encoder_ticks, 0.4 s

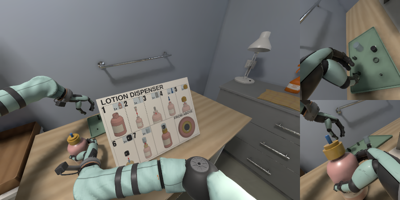R joints 95 -7 -83 75 159 73 -33, 461 348 63, 19 91 -36, 98 -20 1, 59, tips 16 4 104, 17 76 105, 3 76 105. L joints 91 87 -74 79 128 -62 0, 632 406 121, -1 -1 -100, -90 44 1, 22, tips 13 -25 102, 20 -61 104, 5 -59 104. Torso joints 137. Base. Camera 236 16 463, 83 12 -54, 13 -99 -3
3134,1967,1102,2900,3854,2875,1669,59,16,4,104,17,76,105,3,76,105,3088,3042,1206,2944,3507,1340,2049,22,13,-25,102,20,-61,104,5,-59,104,137,0,0,2048

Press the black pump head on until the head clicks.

3134,1967,1103,2900,3856,2874,1670,44,20,51,90,17,44,100,5,60,103,3107,2924,1173,2964,3342,1412,2212,33,12,-16,104,20,-63,105,5,-62,106,137,0,0,2048
